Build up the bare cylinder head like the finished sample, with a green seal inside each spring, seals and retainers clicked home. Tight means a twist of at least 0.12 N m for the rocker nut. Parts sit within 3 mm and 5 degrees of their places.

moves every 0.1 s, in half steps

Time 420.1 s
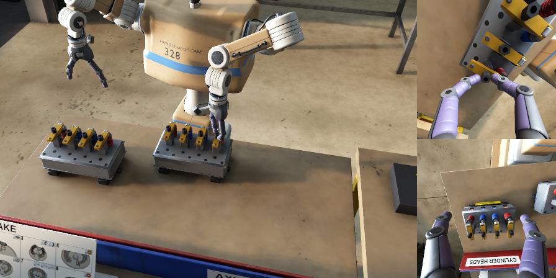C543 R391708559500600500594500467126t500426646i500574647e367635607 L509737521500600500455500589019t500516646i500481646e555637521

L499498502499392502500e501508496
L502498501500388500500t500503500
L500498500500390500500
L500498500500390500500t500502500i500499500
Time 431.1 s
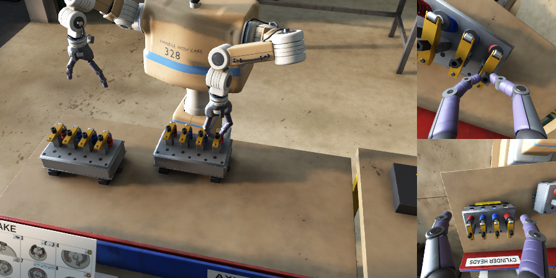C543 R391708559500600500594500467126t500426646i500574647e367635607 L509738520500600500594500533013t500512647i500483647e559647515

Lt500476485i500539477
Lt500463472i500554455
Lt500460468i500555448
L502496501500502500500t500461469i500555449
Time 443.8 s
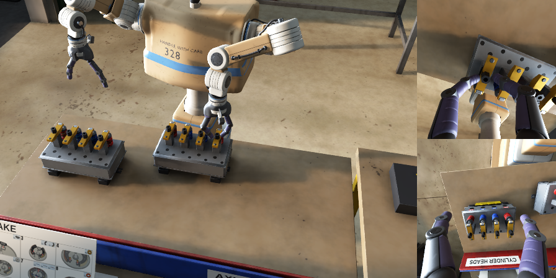C543 R391708559500600500594500467126t500426646i500574647e367635607 L508738520500600500405500470023t500520646i500480647e556641519

L502498501500388500500t500501500
L502498501500392500500e501506496
L502498501500392500500
L504496501500392500500
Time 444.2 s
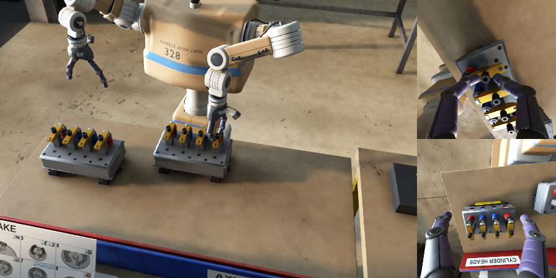C543 R391708559500600500594500467126t500426646i500574647e367635607 L508738520500600500455500411024t500521646i500480646e556642518

L504498501500392500500e503506497
L504498501500392500500
L502498501500388500500
L503498503500390500500
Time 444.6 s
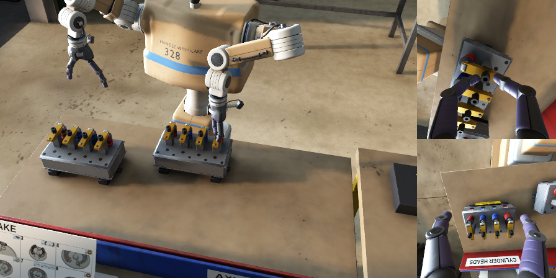C543 R391708559500600500594500467126t500426646i500574647e367635607 L509738520500600500522500403024t500521646i500480646e557644517

L503498503500390500500e501506496
L503498503500392500500
L503498503500392500500
L503498503499390502500e503508497
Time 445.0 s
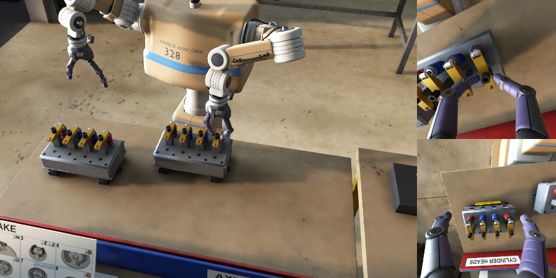C543 R391708559500600500594500467126t500426646i500574647e367635607 L509738520500600500590500457024t500521646i500480646e558646516

L503498503499390502500
L503498503500392500500
L501498502500398500500
L501498502500432500500
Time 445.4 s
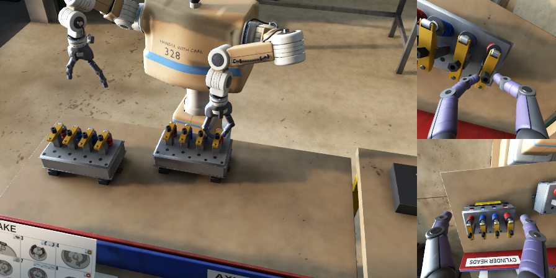C543 R391708559500600500594500467126t500426646i500574647e367635607 L509738520500600500596500529024t500521646i500480646e558647515

hold
L501498502500496500500
hold
hold
Lt500496500i500504500
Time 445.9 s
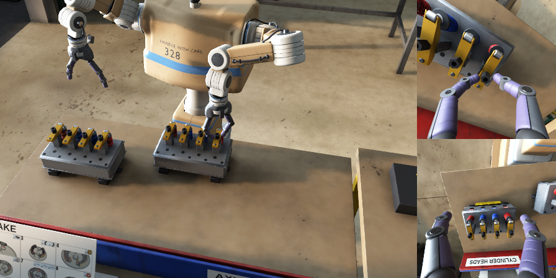C543 R391708559500600500594500467126t500426646i500574647e367635607 L509738520500600500594500534024t500521646i500480646e558648515

hold
Lt500496500i500504500
Lt500496500i500504500
Lt500496500i500505500
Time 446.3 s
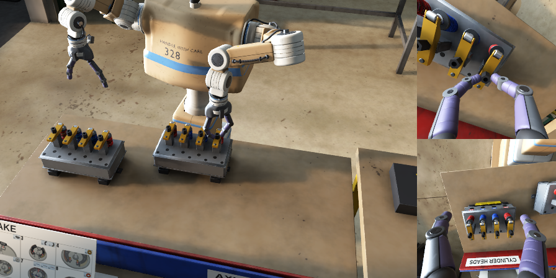C543 R391708559500600500594500467126t500426646i500574647e367635607 L509738520500600500594500533016t500516646i500483646e558648515

Lt500496500i500499500
Lt500499500i500502499
Lt500484492i500526487
Lt500469480i500547467
Lt500460469i500555449
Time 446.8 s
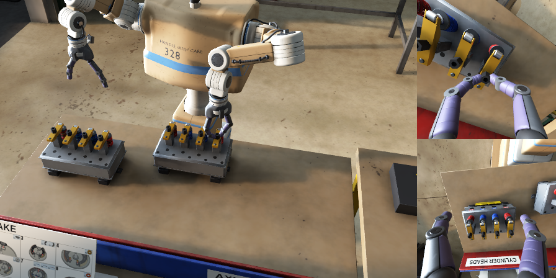C543 R391708559500600500594500467126t500426646i500574647e367635607 L509738520500600500594500533009t500512645i500486646e558648515

L503496503500504500500
L504496501500520500500e499492504
L502496501500542500500t500462471i500554450
L502494501500572500500
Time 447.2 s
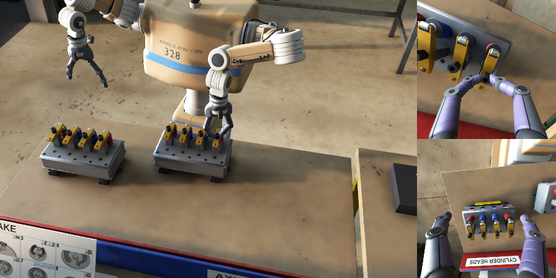C543 R391708559500600500594500467126t500426646i500574647e367635607 L509738520500600500599500512008t500511644i500486646e558647516

L502494501500600500500
L500496500500612500500e493492504
L500496500500616500500
L500494500498614499500
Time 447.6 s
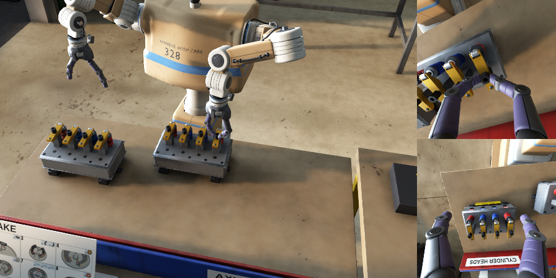C543 R391708559500600500594500467126t500426646i500574647e367635607 L509738520500600500578500438008t500511644i500486646e558646516

L499496502498616499500
L499496502498616499500e492488506
L499496502500616500500
L499496502500616500500
